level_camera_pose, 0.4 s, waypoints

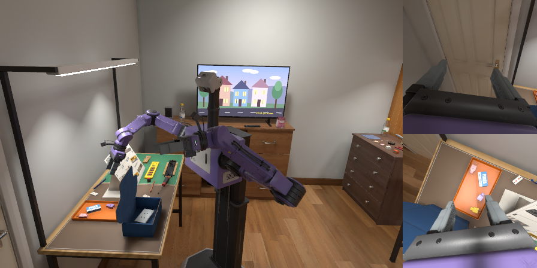R -493 637 1223, -37 90 -24, -54 0 84, 62. L -127 302 733, -93 7 -37, -34 30 89, 94. Base. Camera 1687, 1 32 95, 100 -2 0
R377659556463590476446500584062 L468575433407507463466530589094 B500500500

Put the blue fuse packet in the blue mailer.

R356694557460589477450500587062
